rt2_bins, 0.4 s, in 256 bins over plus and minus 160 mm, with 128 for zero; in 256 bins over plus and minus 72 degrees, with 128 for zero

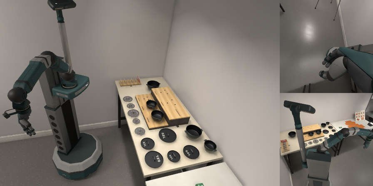R 267 -585 389, 58 -15 -80, -77 22 -60, 22, tips 16 29 124, 24 65 126, 6 66 125. Base. Camera 986 -1036 1151, -22 79 -57, 95 31 7

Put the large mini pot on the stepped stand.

0 128 128 128 128 128 128 197 128 128 128 128 128 128 128 128 128 228 124 120
